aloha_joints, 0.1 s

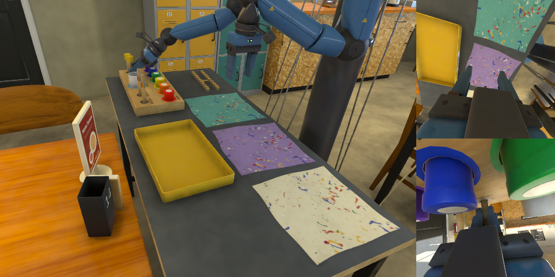R joints 16 20 51 26 -25 147, 679 -344 72, 75 -2 -66, 4 100 0, 14. L joints -16 -10 127 1 -115 -58, 351 132 214, 4 -3 -100, -96 -26 -3, 60. Torso joints 802. Base. Camera 663 914 509, -23 -81 -54, -97 24 5
[-0.287, -0.168, 2.225, 0.017, -2.012, -1.013, 0.64, 0.279, 0.353, 0.882, 0.451, -0.434, 2.569, 0.15, 0.802, 0.000, 0.000, 0.000]

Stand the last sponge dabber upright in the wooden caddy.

[-0.287, -0.168, 2.225, 0.017, -2.012, -1.013, 0.64, 0.279, 0.365, 0.844, 0.477, -0.411, 2.540, 0.10, 0.802, 0.000, 0.000, 0.000]
